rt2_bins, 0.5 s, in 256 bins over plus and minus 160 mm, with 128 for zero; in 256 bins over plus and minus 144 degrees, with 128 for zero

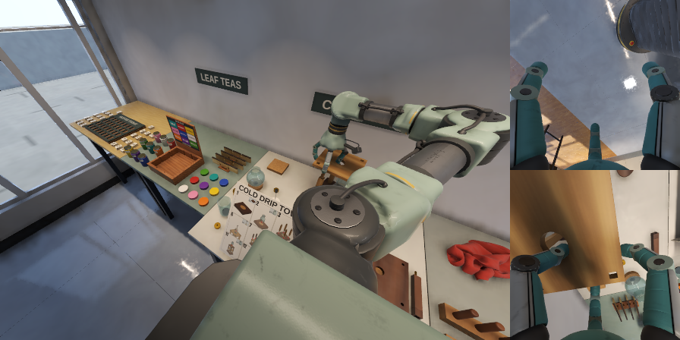R 114 -675 238, -3 -2 -100, 77 63 -3, 79, tips 0 -49 146, 41 24 146, -40 24 147. L 95 538 373, 0 0 -100, 0 -100 0, 142, tips 0 82 147, 71 -41 147, -71 -41 147. Base. Head -57 43. Camera 68 -71 697, 40 -61 -69, -84 -55 0

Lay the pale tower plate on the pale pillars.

0 115 127 120 128 128 125 139 128 128 128 129 127 128 127 127 128 128 128 128 128 128 128 0 128 128 128 128 128 128 128 128 128 128 128 128 128 128
